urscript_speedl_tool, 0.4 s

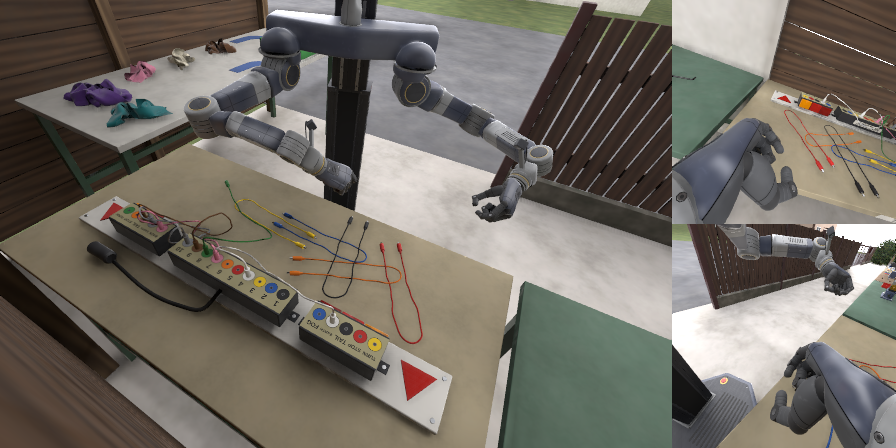R 42 590 786, 5 89 45, 99 0 -11, 11, tips 18 29 106, 18 66 108, 6 43 74, -10 40 66, -21 39 59. L 419 560 656, -82 58 5, 6 0 100, 11, tips 17 -28 106, 17 -66 108, 7 -44 74, -10 -40 66, -21 -39 60. Base. Camera 1482, 4 70 72, 100 -6 0

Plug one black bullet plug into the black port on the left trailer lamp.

speedl(in_tool([-0.002, 0.008, 0.000, 0.01, 0.00, 0.00]), a=5) # right
rq_move(226) # right
set_thumb([0.000, 0.000, 0.000]) # right
set_index([0.000, 0.000, 0.000]) # right
set_middle([0.000, 0.000, 0.000]) # right
set_ring([0.000, 0.000, 0.000]) # right
set_little([0.000, 0.000, 0.000]) # right
speedl(in_tool([-0.009, -0.002, -0.004, 0.00, 0.01, 0.00]), a=5) # left
rq_move(225) # left
set_thumb([0.000, 0.000, 0.000]) # left
set_index([0.000, 0.000, 0.000]) # left
set_middle([0.000, 0.000, 0.000]) # left
set_ring([0.000, 0.000, 0.000]) # left
set_little([0.000, 0.000, 0.000]) # left
set_base([0.085, 0.235, -0.257])
